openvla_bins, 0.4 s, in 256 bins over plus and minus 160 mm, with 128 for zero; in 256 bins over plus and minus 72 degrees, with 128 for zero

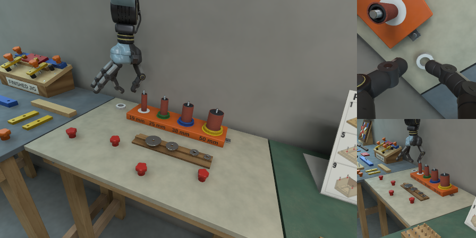R -213 -130 743, -11 86 49, -87 16 -47, 26, tips 0 -26 176, 30 123 158, 0 23 178, -30 123 158. Camera 384, 12 -86 -49

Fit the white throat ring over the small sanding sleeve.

119 134 136 128 128 128 59 128 124 128 128 128 128 128 132 128 128 128 128
